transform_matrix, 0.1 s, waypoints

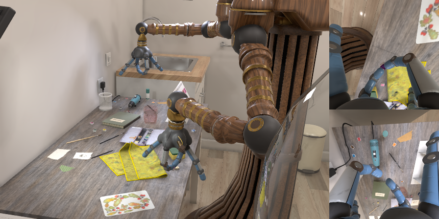R 560 -660 215, 0 0 -100, -55 84 0, 21, tips 0 -20 163, 144 0 160, 0 20 163, -146 0 157. L 342 287 62, 4 -4 -100, 52 85 -1, 9, tips 0 14 163, 137 0 164, 0 -15 163, -137 0 165. Base. Camera 342 1567 749, 3 -95 -33, -100 -4 3
right matrix: -0.837 -0.547 -0.003 0.560 -0.547 0.837 0.001 -0.660 0.002 0.002 -1.000 0.215; gripper: 0.021; thumb: 0.000 -0.020 0.163; index: 0.144 0.000 0.160; middle: 0.000 0.020 0.163; ring: -0.146 0.000 0.157
left matrix: -0.853 0.521 0.040 0.342 0.519 0.854 -0.041 0.287 -0.056 -0.014 -0.998 0.062; gripper: 0.009; thumb: 0.000 0.014 0.163; index: 0.137 0.000 0.164; middle: 0.000 -0.015 0.163; ring: -0.137 0.000 0.165
base: 0.000 0.000 0.000

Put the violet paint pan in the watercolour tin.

right matrix: -0.832 -0.555 -0.003 0.561 -0.555 0.832 0.003 -0.661 0.001 0.004 -1.000 0.214; gripper: 0.020; thumb: 0.000 -0.020 0.162; index: 0.147 0.000 0.156; middle: 0.000 0.020 0.162
left matrix: -0.999 0.003 0.042 0.366 0.001 1.000 -0.029 0.233 -0.042 -0.029 -0.999 0.070; gripper: 0.006; thumb: 0.000 0.013 0.162; index: 0.138 0.000 0.164; middle: 0.000 -0.013 0.162; ring: -0.137 0.000 0.164
base: 0.000 0.000 0.001
